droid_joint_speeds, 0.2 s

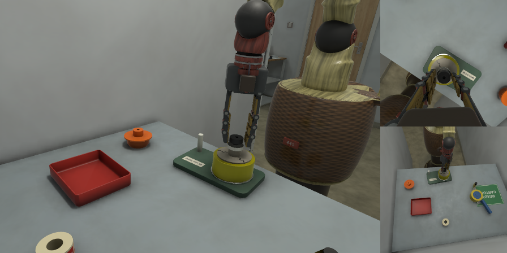R joints -2 17 28 99 -1 35 -41, 562 14 128, 0 -1 -100, 68 -73 1, 43. Torso joints 265. Base. Camera 1083 379 396, -64 -67 -37, -74 67 6

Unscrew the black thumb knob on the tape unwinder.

[0.02, -0.01, 0.01, -0.01, 0.06, 0.01, 1.99, 0.67, 0.000, 0.000, 0.000, 0.00]
